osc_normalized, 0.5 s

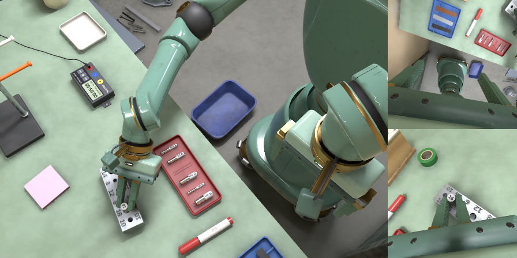R 723 -144 55, 61 34 -71, 50 -87 1, 15. L 518 101 321, 0 0 -100, 0 -100 0, 110. Camera 758 106 837, -31 -32 -90, -72 69 0

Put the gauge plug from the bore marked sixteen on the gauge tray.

[-0.059, 0.008, 0.232, -0.174, -0.027, 0.153, 0.99, 0.000, 0.000, 0.000, 0.000, 0.000, 0.000, -1.00]
